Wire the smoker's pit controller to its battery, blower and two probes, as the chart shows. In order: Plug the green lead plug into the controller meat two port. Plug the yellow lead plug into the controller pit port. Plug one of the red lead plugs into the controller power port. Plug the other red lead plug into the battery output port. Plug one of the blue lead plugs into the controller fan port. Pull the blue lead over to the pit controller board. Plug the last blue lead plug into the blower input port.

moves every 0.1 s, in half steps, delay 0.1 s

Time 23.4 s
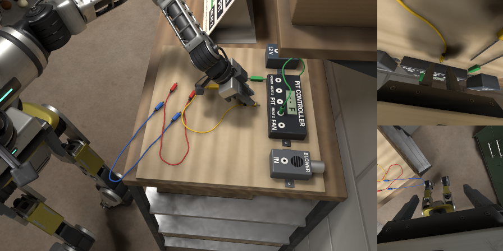C557 R432619301500600500455500411110e381577252 L539689396564577496505501600027e465619453

L500530502500496500500
L500520500
L500512500
L500506500
L500506500500500500500
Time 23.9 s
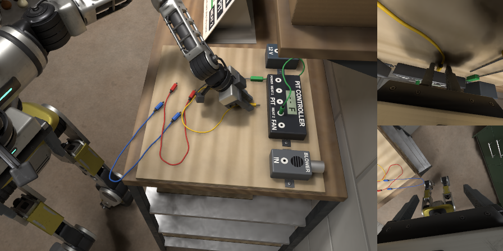C557 R432619301500600500455500411110e381577252 L539695396564576498502501600027e467623451

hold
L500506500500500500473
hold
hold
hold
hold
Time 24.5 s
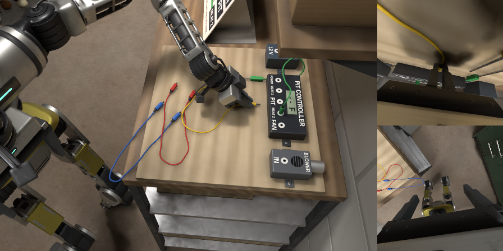C557 R432619301500600500455500411110e381577252 L539695396565576499502500600011e467623451

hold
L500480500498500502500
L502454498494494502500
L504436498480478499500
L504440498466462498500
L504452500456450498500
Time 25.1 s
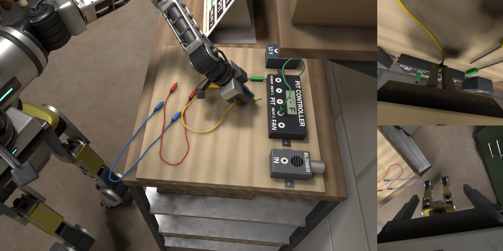C557 R432619301500600500455500411110e381577252 L540687396565576498495507600012e465621453

L506462498450446497500
L506468498448444497500
L506472498448444499500
L508476498448446499500
L510478499448446499500e500494498
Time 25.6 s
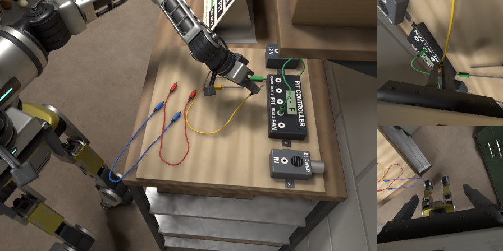C557 R432619301500600500455500411110e381577252 L541676396568574497451548573010e463621455

L510482499446446499500
L510482497446446499500
L510488499446446499500
L512490499446446499500
L514492497444446499500
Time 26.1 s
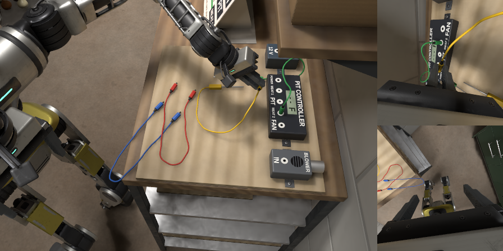C557 R432619301500600500455500411110e381577252 L544671395570571495430570511010e463621455

L514494497444448499500
L514498497446450499500
L514500497446452501500
L516502497446452501500
L518504497444450501500
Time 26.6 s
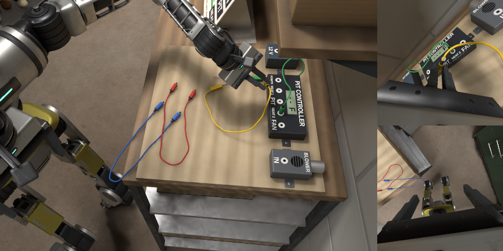C557 R432619301500600500455500411110e381577252 L547670395573568494441558444010e464624455

L518508497442450501500
L520512497442450501500e506508492
L522514497446454501500e509508488
L524516497452460501500e511508487
L528522495466472500500
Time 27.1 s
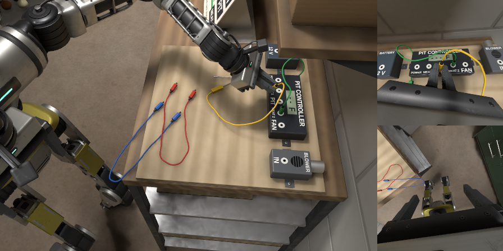C557 R432619301500600500455500411110e381577252 L553673394575566493476517404010e466626452

L530526496480484499500
L522520497
L512508499498498500500
hold
hold
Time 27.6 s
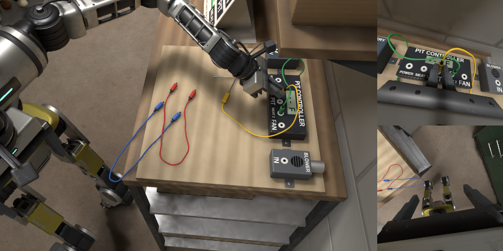C557 R432619301500600500455500411110e381577252 L559678393576564493490500400010e468628448

hold
hold
hold
hold
L502508500
L502514500
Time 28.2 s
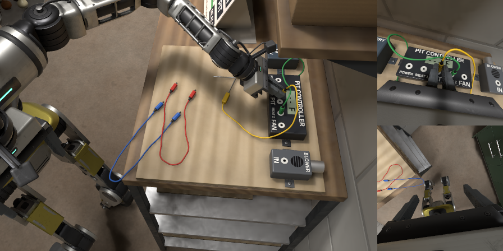C557 R432619301500600500455500411110e381577252 L559678393576564493491500400010e468628448

L502516500
L500512500
L500510500
L498512500
hold
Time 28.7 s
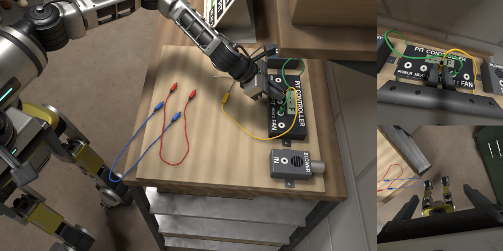C557 R432619301500600500455500411110e381577252 L559680393577564493491500400010e469629448

hold
L498504500
L500498500
L502496500500500502500
L504496498
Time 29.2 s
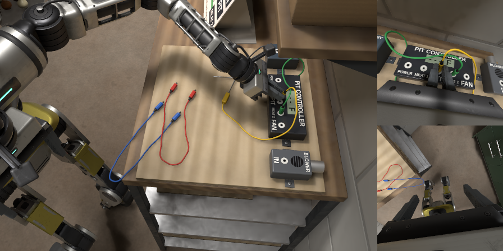C557 R432619301500600500455500411110e381577252 L559680393576564493490500400010e469629448

L504498498
L502504500
L500508500
L500510500
L500510500
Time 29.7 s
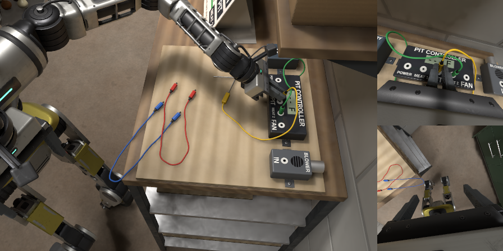C557 R432619301500600500455500411110e381577252 L560680393577564493491500400010e469630448

hold
hold
L498504500
L498496500
L494496500
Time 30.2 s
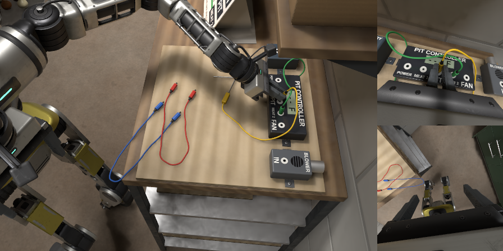C557 R432619301500600500455500411110e381577252 L560680393577564493491500400010e469630448

L492496502
L494500502
L498504500
L498510500
L498510500
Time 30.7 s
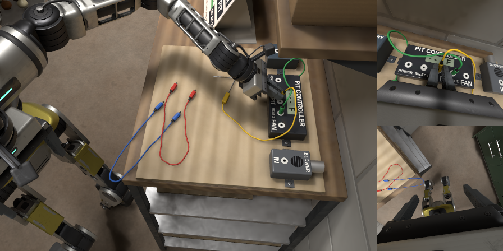C557 R432619301500600500455500411110e381577252 L559680393576564493491500400011e468629448

L498510502
hold
hold
L500502500
L502496500
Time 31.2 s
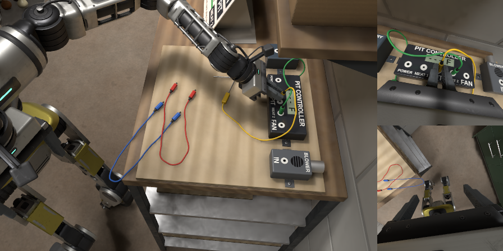C557 R432619301500600500455500411110e381577252 L559681393577563492491500400010e468630449

L508494500
L514494499
L510502499
L504506500
L500510500
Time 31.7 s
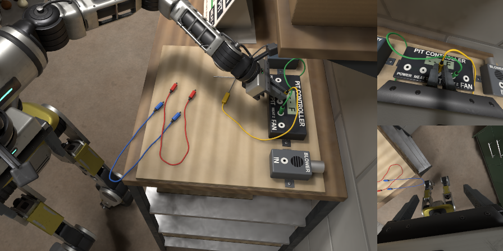C557 R432619301500600500455500411110e381577252 L561680393576564493491500400010e469630447

L498510500
hold
hold
L500502500
L498496500
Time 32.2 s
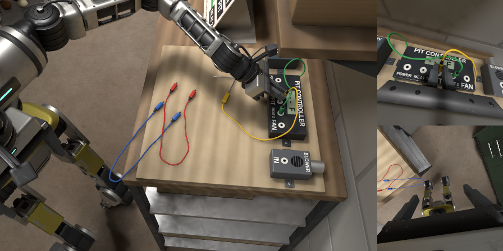C557 R432619301500600500455500411110e381577252 L561681393577563493491500400010e469630447

L490494499
L482494501
L486500501
L494506502
L500510500e500496500
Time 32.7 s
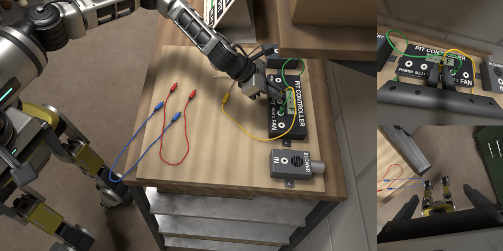C557 R432619301500600500455500411110e381577252 L558680393576564493491500400011e468630449

L500510500e502496498
L500510500
hold
hold
L500502500
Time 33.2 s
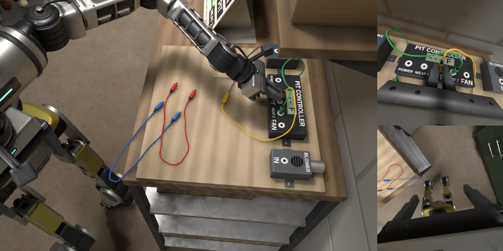C557 R432619301500600500455500411110e381577252 L558681393577563493491500400010e468629449

L500496500
L508494498
L516494495
L514500495
L506504498
